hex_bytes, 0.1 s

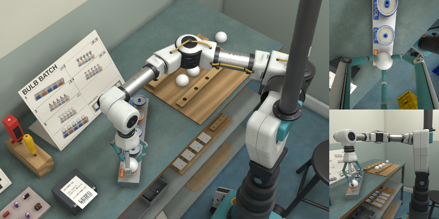R -129 1393 832, 0 100 0, 86 0 -51, 50, tips 0 -32 199, 27 15 199, -27 16 199. Base. Camera 1488, 0 79 61, 100 0 0

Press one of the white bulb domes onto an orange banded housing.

800800800800800800AF18007DF8008278128007DF812800800800800
